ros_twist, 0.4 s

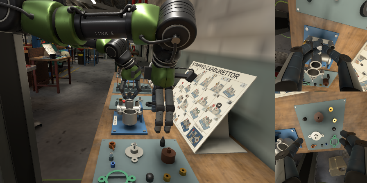R 481 -247 147, 0 0 -100, 0 -100 0, 99, tips 0 -59 145, 12 57 147, -12 57 147. L 413 72 88, -1 1 -100, 99 15 -1, 3, tips 0 10 145, 12 -10 145, -12 -9 146. Base. Camera 388 -641 331, 8 96 -28, 100 -7 6

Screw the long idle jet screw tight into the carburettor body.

right_twist: {linear: {x: 0.000, y: 0.000, z: 0.000}, angular: {x: 0.00, y: 0.00, z: 0.00}}
right_gripper: {position: 0.099}
right_thumb: {thumb_x: 0.000, thumb_y: 0.000, thumb_z: 0.000}
right_index: {index_x: 0.000, index_y: 0.000, index_z: 0.000}
right_middle: {middle_x: 0.000, middle_y: 0.000, middle_z: 0.000}
left_twist: {linear: {x: 0.001, y: -0.002, z: 0.006}, angular: {x: -0.01, y: -0.01, z: -0.59}}
left_gripper: {position: 0.005}
left_thumb: {thumb_x: 0.000, thumb_y: 0.033, thumb_z: 0.013}
left_index: {index_x: 0.000, index_y: -0.021, index_z: 0.007}
left_middle: {middle_x: 0.000, middle_y: -0.023, middle_z: 0.007}
cmd_vel: {linear: {x: 0.000, y: 0.000}, angular: {z: 0.000}}
